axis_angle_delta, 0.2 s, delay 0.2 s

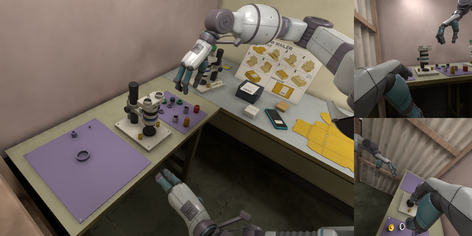R 574 -292 223, 1 0 -100, 41 91 0, 47, tips 21 24 153, 34 90 155, 9 93 155. L 458 18 31, 32 -60 -73, -89 9 -46, 119, tips 21 14 152, 30 -130 154, 6 -130 154. Base. Camera 402 366 636, 22 -72 -65, -91 -39 13

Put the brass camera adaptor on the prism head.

right position: -1.5 -1.8 -8.6; rotation: -0.12 0.07 -0.99 4.7; gripper: 4.0; thumb: 0.0 0.2 0.0; index: 0.0 -0.2 0.0; middle: 0.0 -0.4 0.0
left position: 0.0 0.0 0.0; rotation: 0.83 -0.13 0.54 0.1; thumb: 0.0 0.0 0.0; index: 0.0 0.0 0.0; middle: 0.0 0.0 0.0
base: 0.0 0.0 0.0
